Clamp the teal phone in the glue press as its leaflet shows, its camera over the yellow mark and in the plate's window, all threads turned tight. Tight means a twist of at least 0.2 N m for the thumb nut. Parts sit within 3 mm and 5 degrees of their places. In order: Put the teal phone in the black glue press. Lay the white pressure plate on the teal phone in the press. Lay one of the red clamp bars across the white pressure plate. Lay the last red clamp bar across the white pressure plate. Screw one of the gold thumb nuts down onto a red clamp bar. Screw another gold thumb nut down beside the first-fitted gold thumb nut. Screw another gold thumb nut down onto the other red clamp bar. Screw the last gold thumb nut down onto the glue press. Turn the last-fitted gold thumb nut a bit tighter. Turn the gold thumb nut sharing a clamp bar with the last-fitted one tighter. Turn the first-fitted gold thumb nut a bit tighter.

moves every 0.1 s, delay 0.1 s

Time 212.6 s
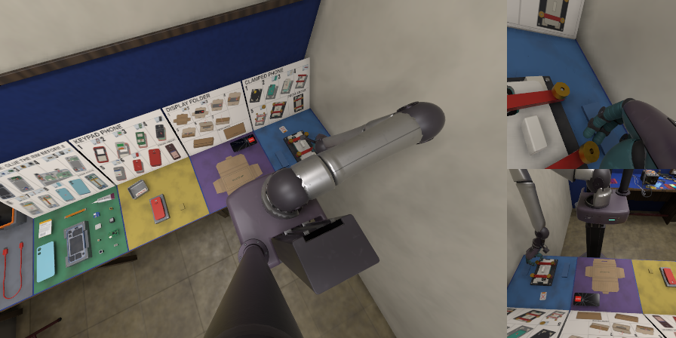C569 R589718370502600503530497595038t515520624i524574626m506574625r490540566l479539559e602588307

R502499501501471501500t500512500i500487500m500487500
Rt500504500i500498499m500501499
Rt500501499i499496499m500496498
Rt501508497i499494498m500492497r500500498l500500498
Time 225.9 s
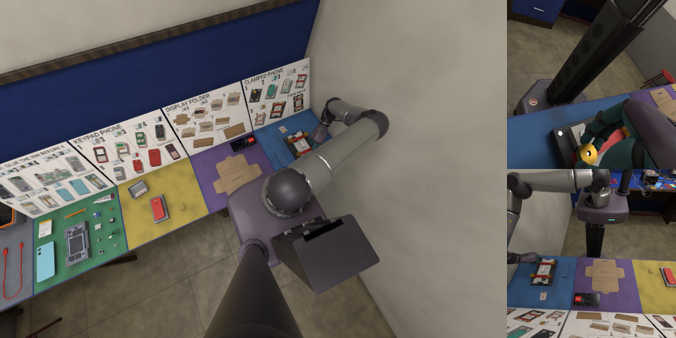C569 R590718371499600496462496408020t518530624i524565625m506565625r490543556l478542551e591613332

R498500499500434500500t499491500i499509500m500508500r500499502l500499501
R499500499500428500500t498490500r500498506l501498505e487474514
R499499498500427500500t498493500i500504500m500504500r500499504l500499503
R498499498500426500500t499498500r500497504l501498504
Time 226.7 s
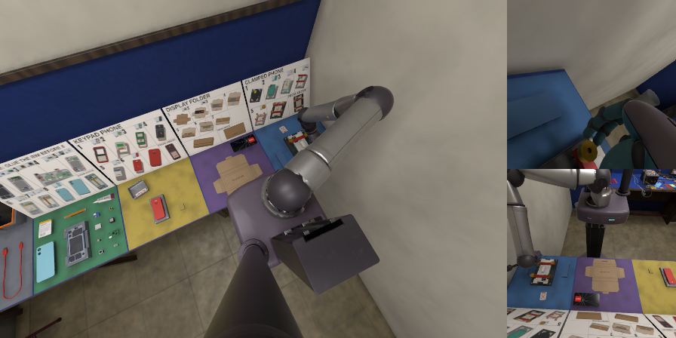C569 R590718370503600498593497463039t516520624i524574625m506574625r490539564l479538558e586593336

R498499496500428500500r500501501e507474483
R499499495500430500500r500501501l501501501e515480475
R500499496501431500500r500500501e522486466
R502499496501432500500e528491457
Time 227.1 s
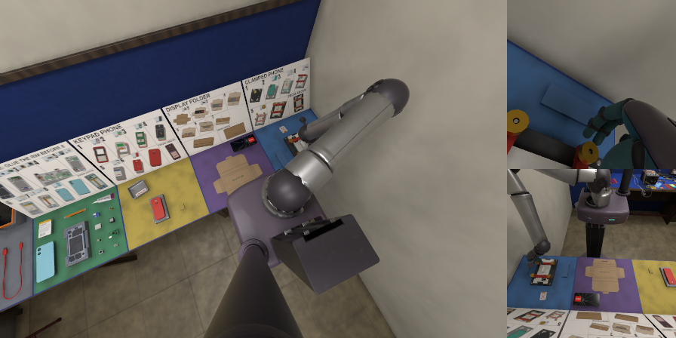C569 R590718370503600500590497544039t516520624i524574625m506574625r490540566l479539559e589586330

R503499497501435500500e533497447
R502499497500440500500t499501500i500499500m500499500
R501499498500450500500t499512500i500488500m500488500
R500499499501461501500
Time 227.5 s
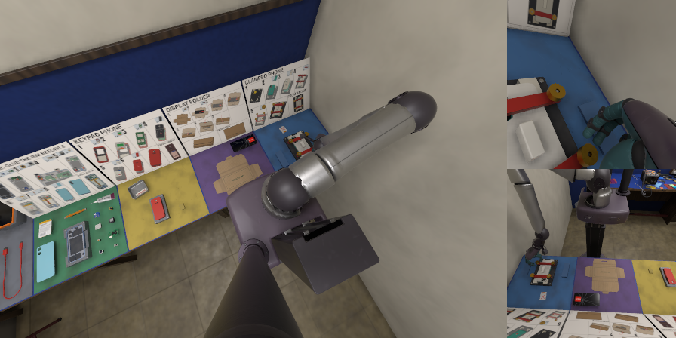C569 R590718371502600503537497593037t515521624i524573625m506573625r490540566l479539559e599585314

R500500499501475501500t500512500i499488500m500488500
R500500499501487501500t501501499i499499499m500500499
R500500499t500507497i499499498m500498497r500500498l500500498
Rt500513495i499495497m500495496r500500497
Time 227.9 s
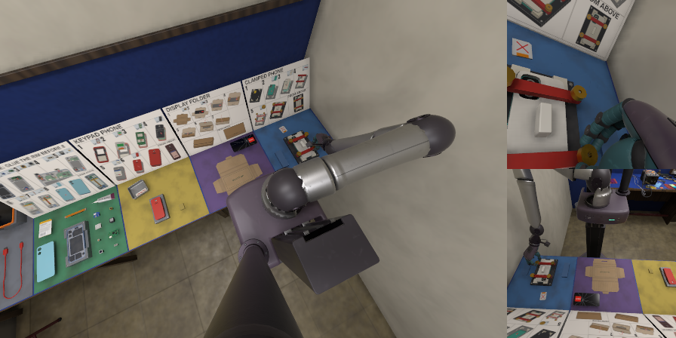C569 R590718370501600503509497600019t516529624i524563625m506564625r490540566l479539559e603589304

Rt500514495i499494498m500493497r500500497l500500497
Rt499508498i500496500m500495499r500500497
R500498500500502500500r500500497l501501498
R500498499500508500500r500500497l501501498
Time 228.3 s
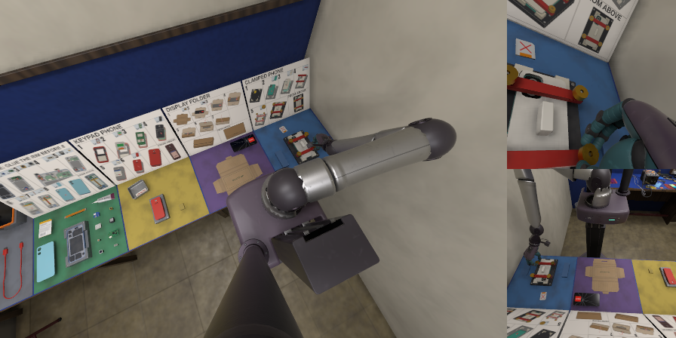C569 R590718370500600504509496600017t516531624i524562625m506564625r490540562l479539556e604589304

R501499499500518499500t499510497i499495498m500494498r500500497l500501498
R500499498500531499500e479487542
R499499498499544499500i499496499r500501497l500500498
R498499497499555499500e467493556
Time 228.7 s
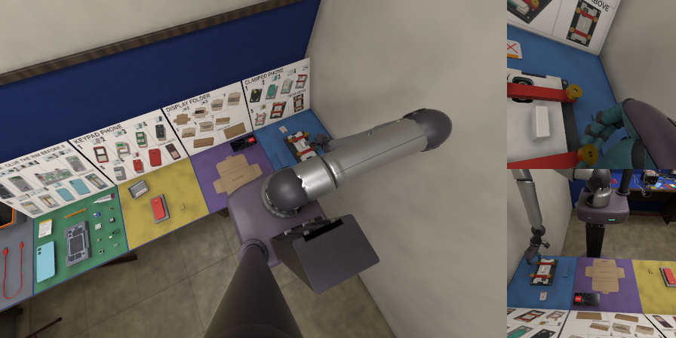C569 R590718370501600504531496595017t515531624i524561625m506564625r490540559l479541554e598586315

R497499497499562500500m500493498l500501498
R497500498499566500500t500512497i499495498m500492497r500501499e467504549
R496500498499568500500t500514496i499493498m499491497l500501499e471509542
R496500498498569500500t500515496m499490496r500501499e478514532
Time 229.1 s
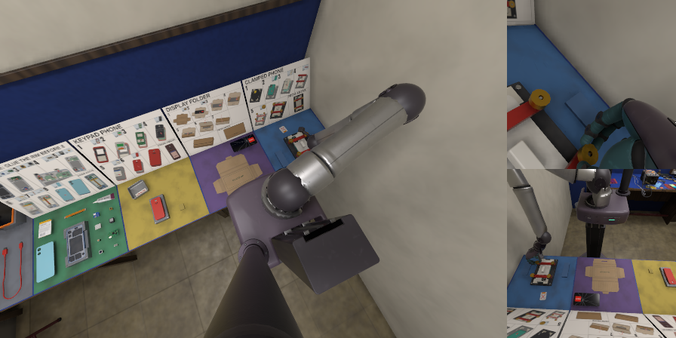C569 R590718370502600503586497551017t515531624i524562625m507565625r490541557l478542552e588586331

R496499498498571500500t500512497i499495499m499491497r499501499e486520523
R497499498499571501500t501513496i499494498m500490496r499502499e494526515
R497499498499572501500t501514496i498493498
R497500498499572501500
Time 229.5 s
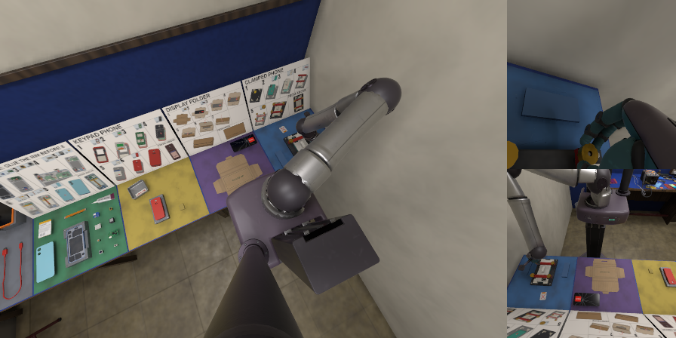C569 R590718371504600500596496472017t515532624i524562625m506565626r490543556l478542551e584593337

R497500499499572501500
R498500499499572501500
R498499499500572501500
R498499499500572501500t498513496
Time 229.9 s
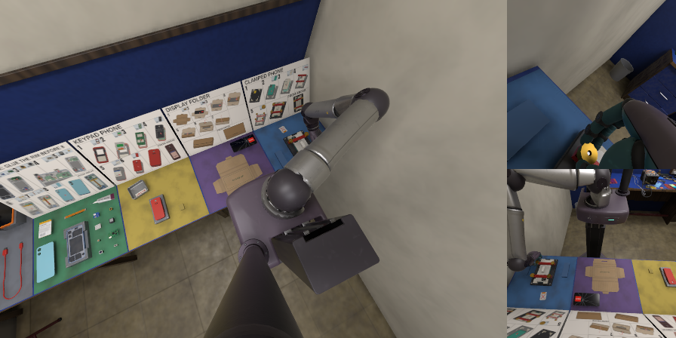C569 R590718371502600497543496410017t516532624i524563626m507564625r490543556l478542551e586604338

R498500499500570501500
R498500499500560501500
R498500499501545500500t498511497i499494498m499493497
R497500500501517500500t499504499i500498499m500498499
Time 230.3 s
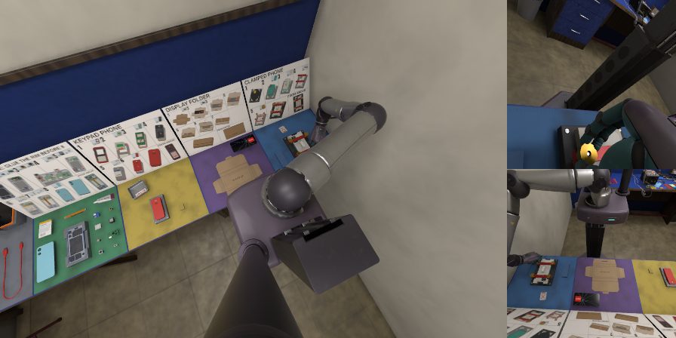C569 R590718371499600496469496405017t516531624i524562625m507564625r490543556l478542551e591612332

R497500500501490500500t500499500i500502500m500502500
R496500501501462501500t500498499i500504500m500504500
R497500500500444501500t499496499i500505500m500506500
R499500499500433500500t498491500i500511500m500508501r500498504l501498503e486476514
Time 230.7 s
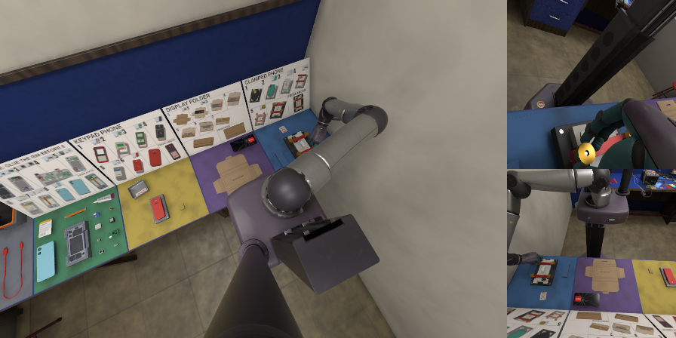C569 R589718371499600496481496402023t517528624i524566625m506567625r490543556l478542551e589610335

R500499499500429500500i499510499m500506500r500499503l500499503
R499499498501428500500t499495500i499505500r500498506l500498505
R498499498501428500500r500499504l500499503
R498499497501429500500i500498500r500500504l500500503
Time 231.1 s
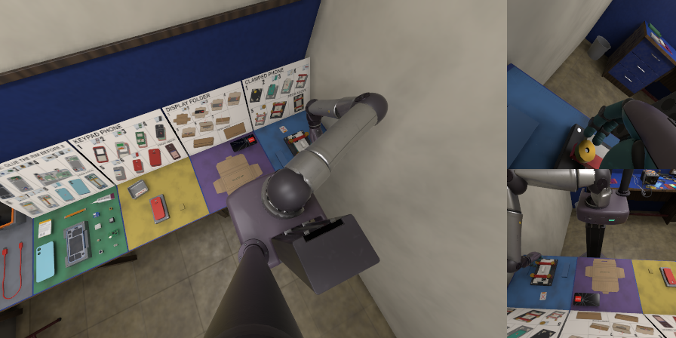C569 R589718370501600497558497419040t516520624i523575625m506573625r490541561l478540556e585599338

R497499498500429500500r500500502l501500502e495467497
R498499497500429500500r500500502
R498499497500429500500r500500502l501500501e503473488
R499499496501430500500r500500502l500500501
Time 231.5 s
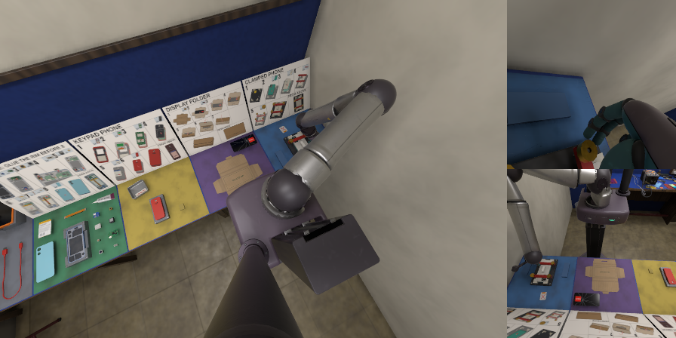C569 R589718370503600499599497488039t516520624i523574625m506574625r490541564l479539558e584589337

R499500496501431500500e517484475
R501500495501433500500r500499501e525489465
R502499496500434500500e533494454
R502499497500438500500l501500501
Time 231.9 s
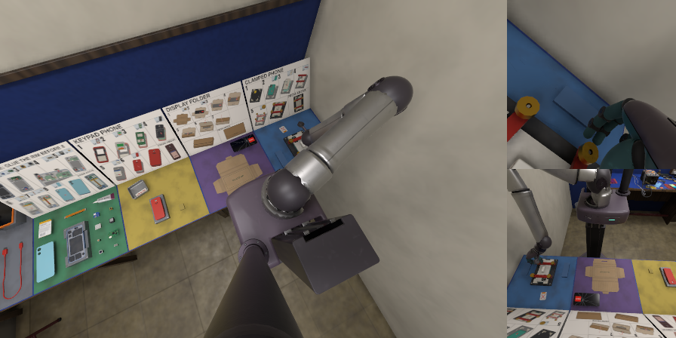C569 R590718370503600502578497563039t516520624i523574625m506574625r490540566l478539559e590584327

R502499498501443500500t499504500i500496500m500496500
R502500499501454501500t499511500i500489500m500488500
R501500499501465501500i500489500m500488500
R501499500501479501500t500510500i500489500m500490500
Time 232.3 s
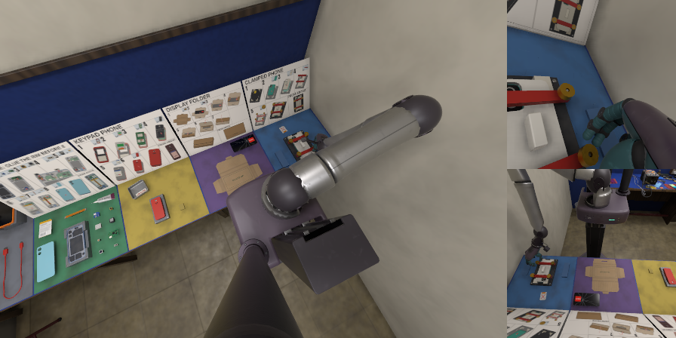C569 R590719370501600503521497598021t515528624i524564625m506565626r490540566l479539560e600586311

Rt500499500i500496500m500501499
R500500499t500503499i500499499m500497498l500500499
Rt501510497i499497498m500494497r500500497l500500497
Rt501512497i499496498
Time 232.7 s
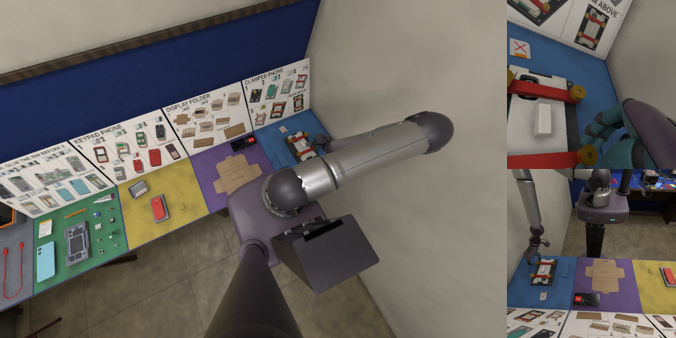C569 R590718370500600504512496599020t515528624i524563625m506564625r490540566l479539559e602588307

Rt500510497r500500497l501500497
Rt500510497i499495499m499493498r500500497l501501498
Rl501501498
R499499499r500500497l500500498
hold
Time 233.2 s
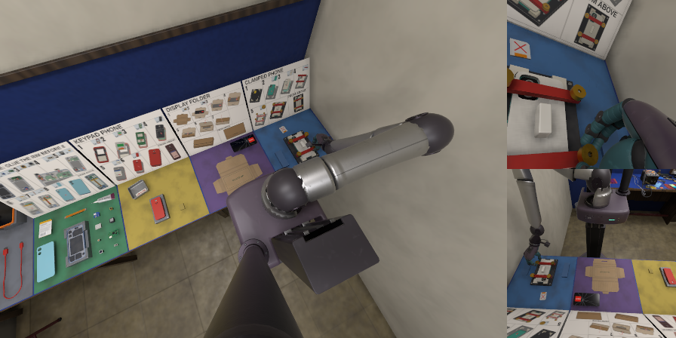C569 R590719370500600504513496599018t515529624i524562625m506563625r490540561l479540555e602588306

Rr500501497l500500498
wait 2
Rr500501498l500501498
R500500498500502500500
R500500498500509500500
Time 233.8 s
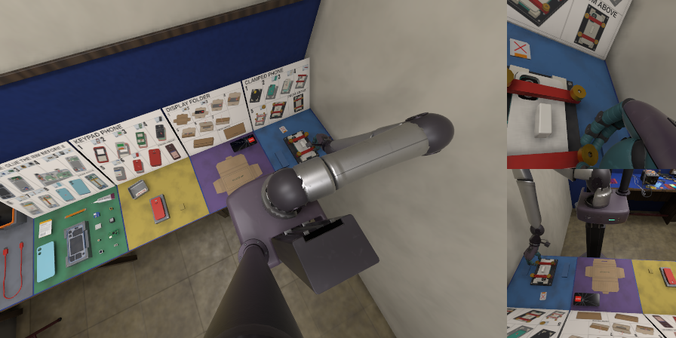C569 R590719370500600504514496599018t515530624i524563625m506564625r490541557l478541551e602588306

R500500497500519499500r500502499
R499499497499533499500t499512497i499494498m500492497l500501500e476489543
R499499497499545499500t500513497i499493498m500491497
R497500497499556500500t500514496i499492498
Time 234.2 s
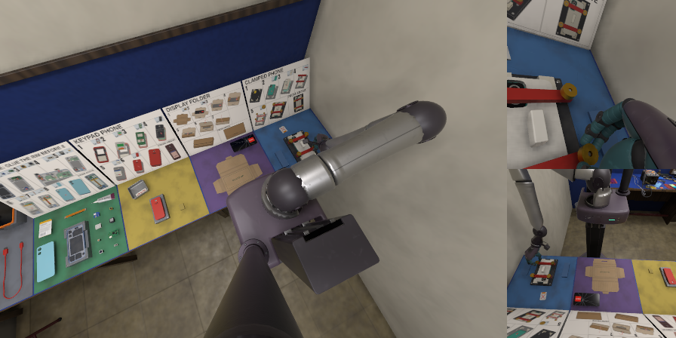C569 R590718370501600504550496587018t514531624i524562625m506564626r490543556l478542551e596585318

R497500497499562500500m500490496e464500554
R496500497499566500500t501514496
R496500497498567500500e472509538
R496500498498569500500e479514529
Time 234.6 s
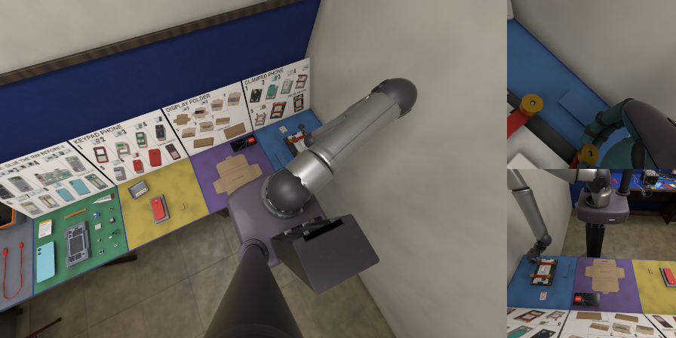C569 R590719370503600502592496538017t514531624i524562625m507564626r490543556l478542551e585586334

R496500498498571501500e488520520
R496500498499572501500e495527514
R496500498499572501500e501530508
R497500498499572501500e506534503
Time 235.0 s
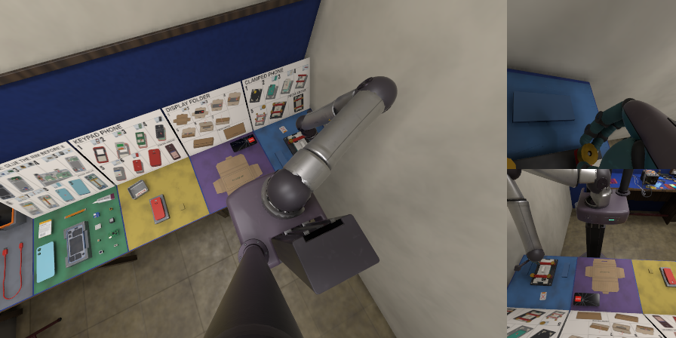C569 R590718370503600499591497458017t515531624i524562625m507564626r490543556l478542551e583593339

R497500499499572501500
R498499499499572501500
R498499499499572501500
R498500499500572501500
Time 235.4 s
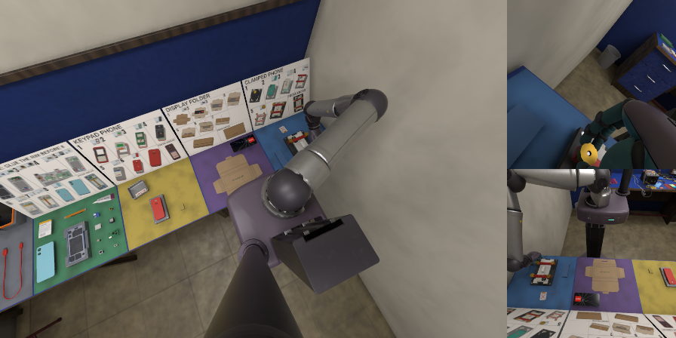C569 R590718370501600496520496402017t515530624i524562625m507563626r490543556l478542551e586604338

R498500499500570501500
R498500499500560501500
R497500499500545501500t501511497i498494498m499493498
R497499499500518501500t500504499i499498499m500498499
